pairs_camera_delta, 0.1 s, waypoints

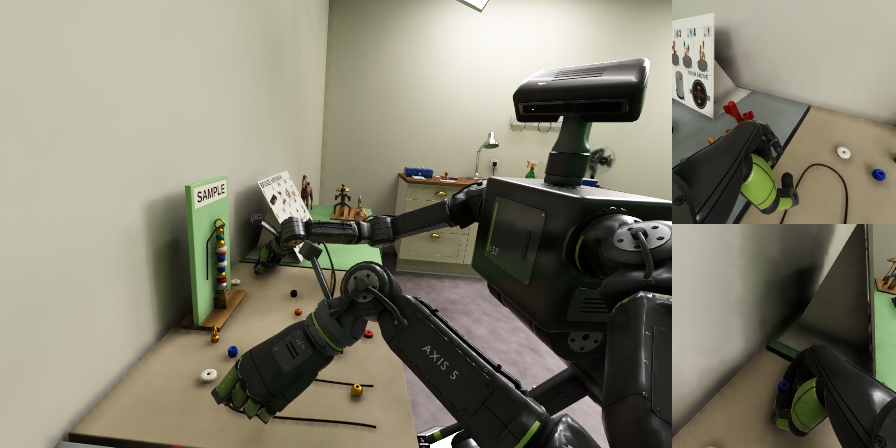R -252 147 964, -55 82 14, -15 -26 95, 10, tips 17 28 106, 18 62 108, 7 43 74, -10 40 66, -22 39 60. L -117 229 427, -40 72 57, 72 -14 68, 18, tips 17 -24 107, 17 -71 108, 6 -44 75, -10 -40 66, -21 -39 59. Base. Camera 408, 6 -96 -26

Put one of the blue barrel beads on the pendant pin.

R: position x=-1 y=+2 z=+0 rotation rx=-0.2 ry=-0.1 rz=+0.5 grip=-2 thumb thumb_x=+0 thumb_y=+2 thumb_z=+0 index index_x=+0 index_y=-3 index_z=+0 middle middle_x=+0 middle_y=+0 middle_z=+0 ring ring_x=+0 ring_y=+0 ring_z=+0 little little_x=+1 little_y=+0 little_z=-1 | L: position x=+0 y=+0 z=+0 grip=+1 thumb thumb_x=+1 thumb_y=+1 thumb_z=+0 index index_x=+0 index_y=+0 index_z=+0 middle middle_x=+0 middle_y=+0 middle_z=+0 ring ring_x=+0 ring_y=+1 ring_z=+0 little little_x=+1 little_y=+0 little_z=+1 | base forward=+0 left=+1 turn_left=+0.0
